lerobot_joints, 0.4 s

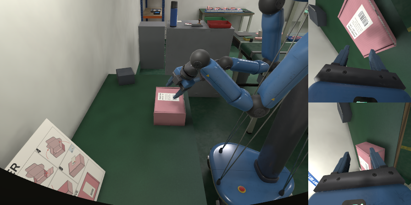R joints -20 -26 131 -26 -44 -62, 462 -149 129, 91 1 -42, -42 0 -91, 60. L joints -7 15 119 18 -104 55, 554 90 181, 42 -36 -84, -51 67 -54, 60. Torso joints 636. Base. Camera 592 887 648, 5 -83 -56, -100 -6 -1
{"right_j1.pos": -19.9, "right_j2.pos": -26.0, "right_j3.pos": 130.9, "right_j4.pos": -25.9, "right_j5.pos": -44.1, "right_j6.pos": -62.2, "right_grip.pos": 64, "left_j1.pos": -6.9, "left_j2.pos": 14.5, "left_j3.pos": 118.6, "left_j4.pos": 18.3, "left_j5.pos": -103.8, "left_j6.pos": 55.2, "left_grip.pos": 64, "t1.pos": 635.9, "forward.pos": 0.0, "left.pos": 0.0, "turn_left.pos": 0.0}

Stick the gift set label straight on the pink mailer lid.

{"right_j1.pos": -20.1, "right_j2.pos": -26.0, "right_j3.pos": 130.9, "right_j4.pos": -26.1, "right_j5.pos": -44.2, "right_j6.pos": -62.0, "right_grip.pos": 64, "left_j1.pos": -5.6, "left_j2.pos": 14.6, "left_j3.pos": 119.2, "left_j4.pos": 18.6, "left_j5.pos": -104.2, "left_j6.pos": 54.1, "left_grip.pos": 64, "t1.pos": 635.9, "forward.pos": 0.2, "left.pos": 0.0, "turn_left.pos": 0.0}
